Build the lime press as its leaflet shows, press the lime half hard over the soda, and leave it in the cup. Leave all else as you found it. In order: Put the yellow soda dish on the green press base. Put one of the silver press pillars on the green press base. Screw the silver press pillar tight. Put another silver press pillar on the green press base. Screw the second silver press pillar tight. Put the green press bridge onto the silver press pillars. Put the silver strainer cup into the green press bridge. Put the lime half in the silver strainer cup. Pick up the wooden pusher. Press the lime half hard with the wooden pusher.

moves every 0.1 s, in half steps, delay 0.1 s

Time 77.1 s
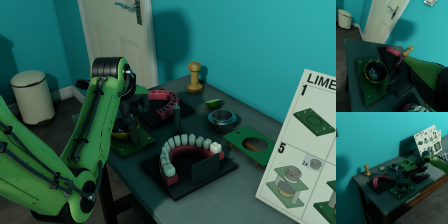C530 R466625452501600501529499596010t515528624i515563625m506543574r490540566e448602360

Ri500496500
Ri500499500
Rt500504500i500496499m500500499r500500499
R499500498t501509498i502492497m500500497r500500497
Rt501514497i502487495
Rt501510497i502489496m500500497r500500497
Rt501512497i502488496m500500497r500500497
Ri502488496m500500497
Rt501512497i502487496m500500497r500500497
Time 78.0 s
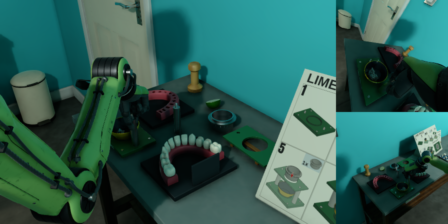C530 R466626452501600501529499596007t515529624i516559625m506544570r490540562e448602360

Rm500500497r500501497
Rt501512497i502486495m500500497
Rm500500497r500501497
hold
Rm500501497r500501498
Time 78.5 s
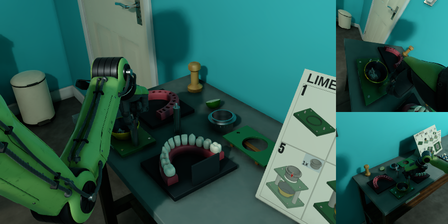C530 R466625452501600501529499596007t515530624i516559625m506544566r490541558e448602360

hold
hold
hold
R498498501498494497500t501506499i501493498
R498498501495488491500t501500500i500499500
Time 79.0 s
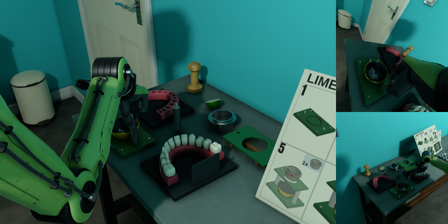C530 R466625452501600501529499596007t515530624i516559625m506545563r490542556e448602360

R498500501494484490500t500499500i500502500
R498500501496482489500t500498500i500503500
R496500500498480488500t499496500i500504500
R496500500498476485500t499495500i499507500m500500502r500499502
R496500500499474482500t499497500m500497504r500499505
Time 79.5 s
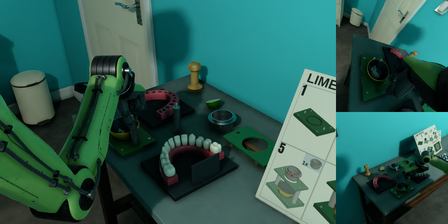C530 R466625452511599498513500599013t515526624i516563626m506545563r490542556e447602362

R497500499499474482500t499500500m500499509r500498506
R497500499500476484500t500501500m500499507r500499506
R497500499499480487500m500500502r500499505
R497500499500488491500m500500502
Rm500500502r500500502
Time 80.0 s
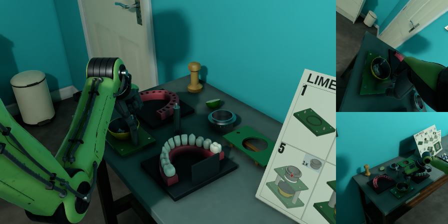C530 R466625452525597501493500600016t515525624i515569626m506543570r490540564e445603361

Rm500501503
hold
Rt500504500i500495500m500501502
Ri500494500
Rt500504500i500494500
Rt500504500i500494500
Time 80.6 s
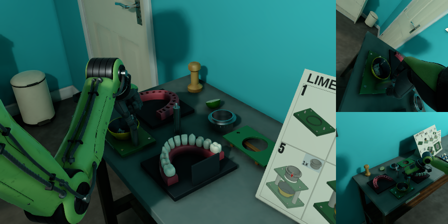C530 R466625452526597502492500600012t515528624i515565626m507543574r490540566e445603360

Ri501494500
Rt500499500i501494500
Rt501507498i502491497
Rt502523492i504477490m500500497r500501498
Rt505536484i507466481r500500497
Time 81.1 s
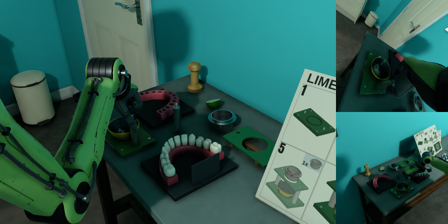C530 R466625452526597502492500600007t515530624i516559626m507544574r490540566e445603360

Rt505538481i507464478m500500497
Rt505538481i507463478m500500497r500500497
Rm500500497r500500497
Rm500500497
Rm500500497r500501497
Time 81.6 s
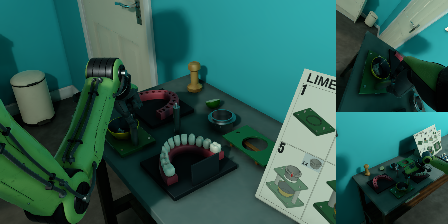C530 R466625452526597502492500600005t514532624i516559625m507544569r490540561e445603360

hold
Rm500500497r500501497
R500500500499504503500
R500500500499508507500m500500497r500501498
R502500499499512507500
R502500499499512507500
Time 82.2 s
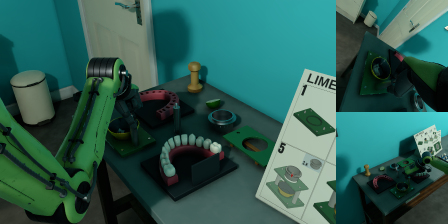C530 R466625452524597501495500600005t514532624i516559625m507544565r490542557e445603361

R502500499499512507500t508537482m500501499r500501499
R502498499499512507500
R502498499499512507500
R502500499499512507500
R500500500500512509500
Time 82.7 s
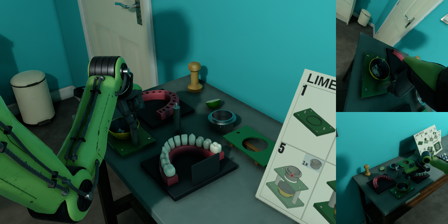C530 R466625452517599499505500600005t513532624i516558625m507545563r490543556e446602361

R500498500502512508500
R500498500501512506500
R502500499501510506500t510537481i508464479
R502500499499512507500
R500498500500512509500
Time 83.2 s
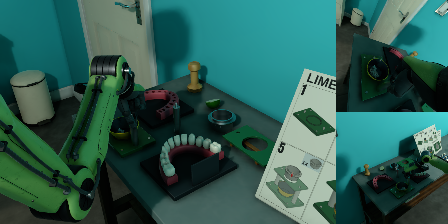C530 R466625452510599498515500599005t512532623i516558625m507545563r490543555e447602361

R500498500502512508500
R500498500502512508500
R500498500501512506500t512537481
R500498500501512506500
R500500500502512508500
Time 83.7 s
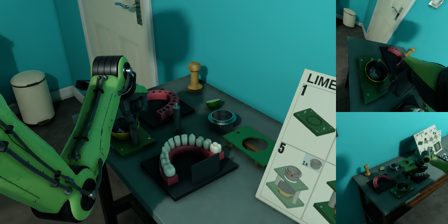C530 R466625452503600499525500597004t511533623i516558625m507545563r490543555e447602361

R500500500502512508500
R500498500502512508500t514537481
R500498500502512508500
R500500500502512508500
R499500498504512507500
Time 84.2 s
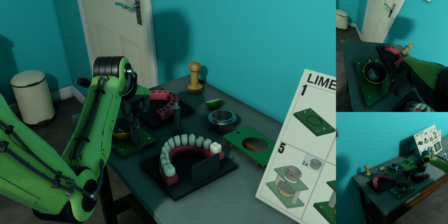C530 R466625452497600501535500594004t510533623i516558625m507545563r490543555e448602361

R499500498504512507500t516537481i508465480
R500500500502512508500
R500500500502512508500
R499500498504512507500t518537481
R497500499504512507500
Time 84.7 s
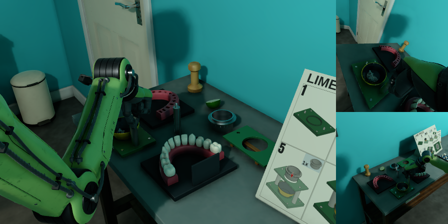C530 R467626452491599504544500590003t510533623i516558625m507545563r490543555e449603360

R497498502504512507500
R495498503504512507500
R495498503504510507500
R495498503504510507500
R495498503504510507500
